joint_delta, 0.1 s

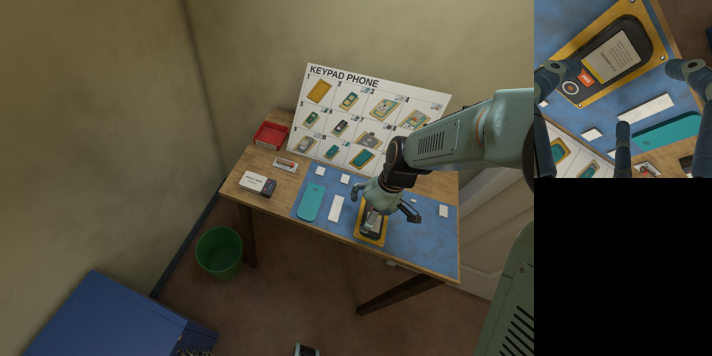R joints -10 29 109 -2 34 -102, 449 79 62, 1 0 -100, -39 92 0, 92, tips 0 -54 147, 47 27 146, -47 27 146. Torso joints 276. Base. Camera 40 235 693, 54 20 -82, 35 -94 0

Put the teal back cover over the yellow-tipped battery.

R469505485492510572503t500499500i501501500m498501500 B500500500
